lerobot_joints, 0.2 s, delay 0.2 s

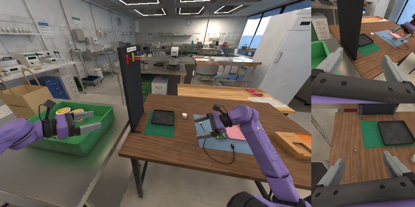R joints -27 49 -118 119 70 109 -88, 390 -442 931, 58 54 -61, 77 -61 20, 94. L joints 133 37 44 95 38 -41 94, 580 22 1035, 23 -93 -28, -97 -24 -2, 94. Torso joints 605. Head -29 32. Camera 129 -43 1344, 75 -41 -52, -48 -88 0
{"right_j1.pos": -26.9, "right_j2.pos": 49.2, "right_j3.pos": -118.4, "right_j4.pos": 119.3, "right_j5.pos": 69.6, "right_j6.pos": 109.1, "right_j7.pos": -88.1, "right_grip.pos": 100, "left_j1.pos": 133.1, "left_j2.pos": 36.7, "left_j3.pos": 44.5, "left_j4.pos": 94.5, "left_j5.pos": 38.2, "left_j6.pos": -40.9, "left_j7.pos": 94.4, "left_grip.pos": 100, "t1.pos": 605.1, "pan.pos": -28.6, "tilt.pos": 31.5}

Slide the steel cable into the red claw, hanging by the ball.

{"right_j1.pos": -33.5, "right_j2.pos": 64.9, "right_j3.pos": -132.1, "right_j4.pos": 114.7, "right_j5.pos": 78.6, "right_j6.pos": 97.4, "right_j7.pos": -80.6, "right_grip.pos": 100, "left_j1.pos": 133.2, "left_j2.pos": 36.6, "left_j3.pos": 44.5, "left_j4.pos": 94.5, "left_j5.pos": 38.2, "left_j6.pos": -41.0, "left_j7.pos": 94.6, "left_grip.pos": 100, "t1.pos": 604.2, "pan.pos": -28.7, "tilt.pos": 31.7}
